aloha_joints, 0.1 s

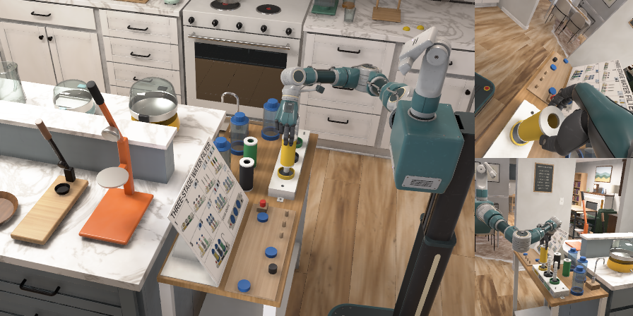R joints 43 71 -37 110 109 -80 -55, 430 -234 1072, 0 1 -100, 7 100 1, 46, tips 15 13 124, 24 75 126, 7 75 126, -10 43 56, -22 42 51. Torso joints 789. Base. Camera 415 1377 2185, 10 -79 -60, -99 -14 2
[0.745, 1.231, -0.645, 1.914, 1.903, -1.388, -0.959, 0.48, 0.015, 0.013, 0.124, 0.024, 0.075, 0.126, 0.007, 0.075, 0.126, -0.010, 0.043, 0.056, -0.022, 0.042, 0.051, 0.789, 0.000, 0.000, 0.000]

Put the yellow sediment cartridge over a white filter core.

[0.702, 1.229, -0.657, 1.909, 1.881, -1.347, -0.989, 0.33, 0.017, 0.036, 0.120, 0.023, 0.062, 0.123, 0.006, 0.062, 0.122, -0.010, 0.042, 0.056, -0.021, 0.041, 0.051, 0.789, 0.000, 0.000, 0.000]
